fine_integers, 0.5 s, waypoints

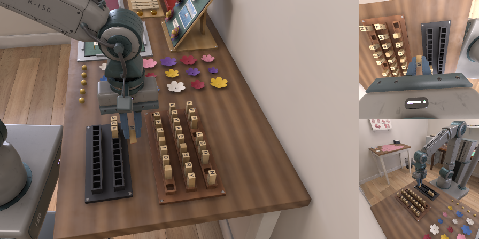R 404 13 110, 1 -1 -100, -98 -19 -1, 13. Camera 495 -490 611, 1 73 -68, 100 1 3
40368,1258,11007,-24220,20004,-219,1293

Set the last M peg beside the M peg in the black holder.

35313,6006,8802,-24215,20007,-135,0
